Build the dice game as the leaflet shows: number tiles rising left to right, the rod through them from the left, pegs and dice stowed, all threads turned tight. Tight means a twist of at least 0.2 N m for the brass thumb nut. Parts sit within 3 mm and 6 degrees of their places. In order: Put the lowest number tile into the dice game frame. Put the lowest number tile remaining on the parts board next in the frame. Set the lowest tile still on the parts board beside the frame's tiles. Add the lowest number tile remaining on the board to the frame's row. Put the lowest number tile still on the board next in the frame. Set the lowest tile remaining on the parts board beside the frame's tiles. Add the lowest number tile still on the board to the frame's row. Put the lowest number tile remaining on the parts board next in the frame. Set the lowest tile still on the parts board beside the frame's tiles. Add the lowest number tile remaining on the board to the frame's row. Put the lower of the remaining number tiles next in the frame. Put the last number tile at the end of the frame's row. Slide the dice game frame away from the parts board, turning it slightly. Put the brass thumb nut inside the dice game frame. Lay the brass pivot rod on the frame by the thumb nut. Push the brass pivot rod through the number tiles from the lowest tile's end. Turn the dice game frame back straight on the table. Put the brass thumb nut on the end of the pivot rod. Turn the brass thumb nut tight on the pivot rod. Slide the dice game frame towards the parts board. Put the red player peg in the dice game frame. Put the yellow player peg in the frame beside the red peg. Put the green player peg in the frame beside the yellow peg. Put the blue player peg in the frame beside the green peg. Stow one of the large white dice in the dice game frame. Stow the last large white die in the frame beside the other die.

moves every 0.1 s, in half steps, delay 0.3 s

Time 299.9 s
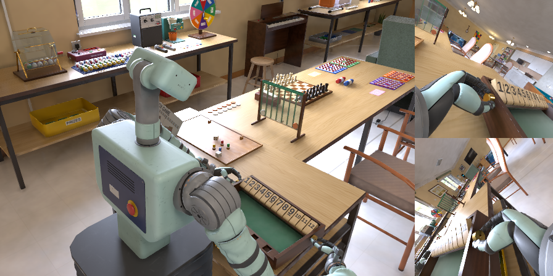C530 R600730475439501580575534557012t512522605i513555606m506538559e544700399 L536730559559521422420500439015t514476604i520448605m504448606e444669567

Rt488503500i511497500 Lt499488496
Rt487506500i512494500
Rt492508500i508493500
Rt501510500i500490499
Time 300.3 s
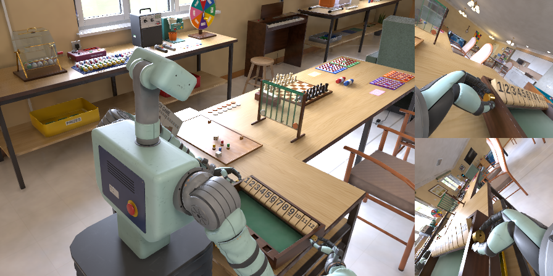C530 R600730475439501580575534557017t509519604i517558605m506538559e544700399 L536730559559521422420500439015t513476604i520448605m504448606e444669567

Rt509515498i493486496
Rt512516497i491484494
Rt514510498i493487495
Rt514510498i495487495
